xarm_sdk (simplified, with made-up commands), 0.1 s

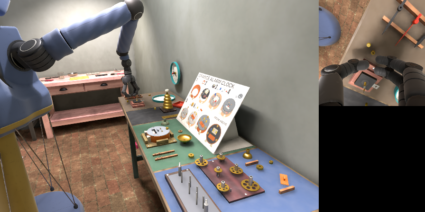R 670 -446 852, -4 -6 -100, 89 -45 -1, 12, tips 0 -18 158, 15 17 161, -15 16 160. Base. Camera -760 -1135 1281, 90 29 -32, 29 -96 -6
arm.set_servo_cartesian([670.0, -446.3, 851.6, -179.4, 4.3, 63.0])
arm.set_gripper_position(69)
arm.move_thumb(0.0, -17.9, 158.5)
arm.move_index(15.2, 17.5, 160.6)
arm.move_middle(-15.2, 16.5, 160.1)
base.move(0.0, 0.0, 0.0)

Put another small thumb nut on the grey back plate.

arm.set_servo_cartesian([673.6, -445.4, 831.9, -179.9, 3.8, 63.1])
arm.move_index(15.2, 17.1, 160.5)
arm.move_middle(-15.2, 16.3, 159.9)
